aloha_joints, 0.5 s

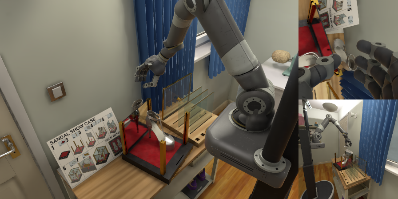R joints -17 30 -40 118 -83 -50 120, 651 -62 1175, 52 28 -81, 85 -26 45, 24, tips 0 -25 176, 30 23 178, 0 22 178, -30 22 178. Torso joints 963. Base. Camera -90 733 1814, 54 -61 -57, -77 -64 -4
[-0.293, 0.530, -0.702, 2.055, -1.449, -0.869, 2.103, 0.15, 0.000, -0.025, 0.176, 0.030, 0.023, 0.178, 0.000, 0.022, 0.178, -0.030, 0.022, 0.178, 0.963, 0.000, 0.000, 0.000]

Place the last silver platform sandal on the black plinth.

[-0.321, 0.672, -0.713, 1.851, -1.624, -0.970, 2.074, 0.16, 0.000, -0.024, 0.175, 0.030, 0.023, 0.178, 0.000, 0.023, 0.178, -0.030, 0.022, 0.178, 0.963, 0.000, 0.000, 0.000]
